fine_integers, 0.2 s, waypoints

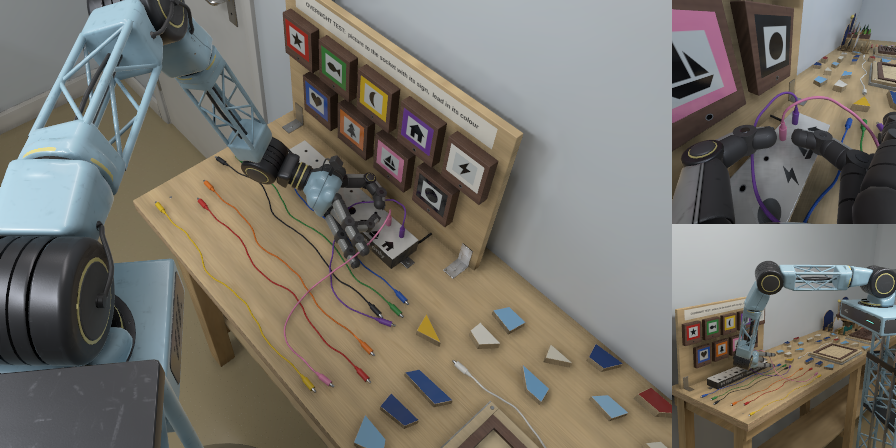R 526 -468 75, -38 -87 -31, -91 41 -3, 17, tips 0 -21 158, 30 124 157, 0 19 160, -30 125 157. Base. Camera -302 -284 1156, 60 -6 -80, -10 -99 0
52589,-46769,7524,10524,-16594,8052,1711,0,-2115,15787,3034,12421,15709,0,1926,15995,-3034,12456,15713,0,0,0

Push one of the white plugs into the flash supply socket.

54538,-43115,9309,10865,-16705,8189,1697,0,-2154,15762,3034,12381,15785,0,1953,15997,-3034,12512,15695,-4,0,-1
